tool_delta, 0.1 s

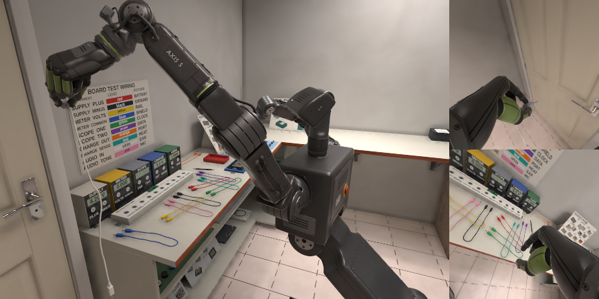R 85 410 1277, 0 100 0, -81 0 59, 10, tips 15 29 125, 16 64 126, 6 44 75, -10 40 66, -21 39 59. L -330 83 581, -43 88 20, 69 17 70, 1, tips 16 -34 124, 16 -57 125, 6 -44 65, -10 -42 57, -22 -41 52. Base. Camera 665, -1 32 95, 100 2 0

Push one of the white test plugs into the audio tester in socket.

R501500500500500500501t500500500i499500500m500500500l500500500 L500499501500500500499t501493498i501508498m500500500r500501500l500500500 B499498492
